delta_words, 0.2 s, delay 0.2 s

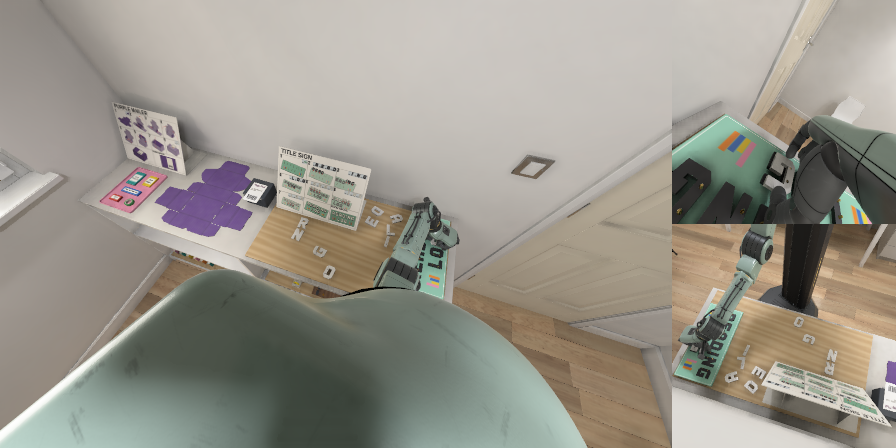R 454 896 457, 4 100 6, 94 -2 -34, 31, tips 22 22 131, 22 91 132, 8 54 76, -13 51 68. Base. Head 41 58. Camera 937, 0 85 52, 100 0 0

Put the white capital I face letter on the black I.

R left 19 up 21 away 1 tipnear 3 cw 1 tipleft 2 open 3t498497503i499502504m500499507r500497508 B500500500
